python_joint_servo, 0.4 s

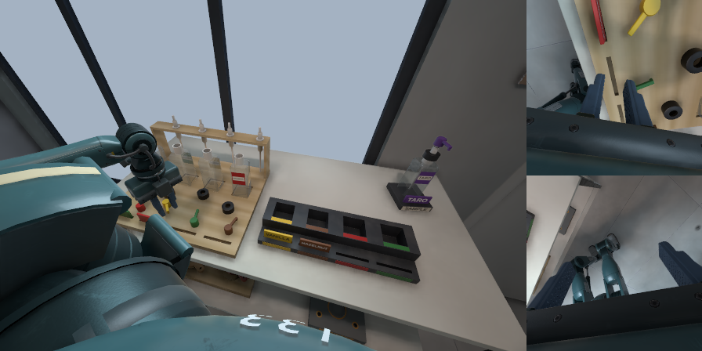R joints 141 74 -111 114 -65 111 -119, 339 -351 1151, 0 0 -100, -34 -94 0, 110. L joints 104 121 -111 126 -100 88 96, 212 489 904, 0 -1 -100, 100 -1 0, 26. Torso joints 396. Base. Head 39 40. Camera 95 54 1332, 59 48 -65, 64 -77 0
right.servo_j([2.468, 1.297, -1.938, 1.989, -1.143, 1.931, -2.068])
right.gripper.move(0.110)
left.servo_j([1.823, 2.113, -1.931, 2.196, -1.752, 1.533, 1.670])
left.gripper.move(0.026)
torso.move(0.396)
base.move(0.000, 0.000, 0.000)
head.move(0.688, 0.706)

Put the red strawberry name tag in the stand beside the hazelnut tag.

right.servo_j([2.466, 1.299, -1.940, 1.992, -1.146, 1.928, -2.069])
left.servo_j([1.837, 2.224, -1.958, 2.009, -1.790, 1.485, 1.799])
torso.move(0.397)
